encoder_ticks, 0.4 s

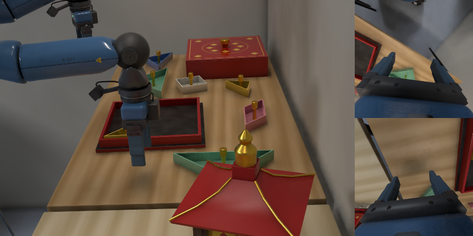R joints 19 18 74 0 -92 7, 523 -364 79, 0 0 -100, 43 90 0, 78. L joints 1 15 94 0 -108 -1, 522 226 161, 0 0 -100, 0 100 0, 94. Torso joints 776. Base. Camera 297 -1300 573, 29 87 -40, 94 -34 -7
2259,2253,2892,2050,999,2124,78,2063,2218,3112,2048,814,2033,94,776,0,0,2048

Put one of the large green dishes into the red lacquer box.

2257,2256,2888,2049,1000,2126,78,2065,2221,3107,2049,816,2032,94,776,14,9,2036
